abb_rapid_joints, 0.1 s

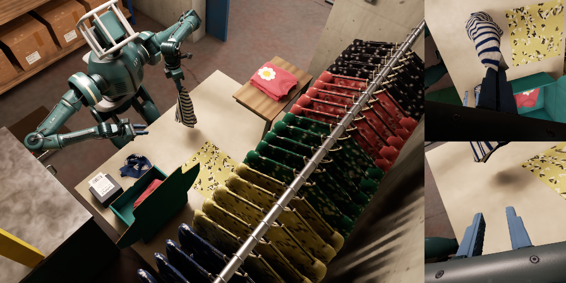R joints 41 80 -55 144 85 -29 -12, 332 -110 166, 33 80 -50, 93 -38 1, 30. L joints 137 23 -99 89 123 -97 131, 419 73 407, 17 0 -99, 90 -41 16, 2. Torso joints 354. Base. Camera 1176 -590 1501, -34 42 -84, 75 66 3
T_ROB_R: MoveAbsJ [41.0,79.8,-54.7,144.0,85.1,-29.2,-12.5], vmax, fine, tool0;
T_ROB_R: g_MoveTo 29.9;
T_ROB_L: MoveAbsJ [136.6,23.5,-98.6,88.9,123.3,-97.3,130.7], vmax, fine, tool0;
T_ROB_L: g_MoveTo 1.6;
Set_torso [354.2];
Set_base [0.0,0.0,0.0];

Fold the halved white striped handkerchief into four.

T_ROB_L: g_MoveTo 0.3;
Set_base [0.0,-0.2,0.0];
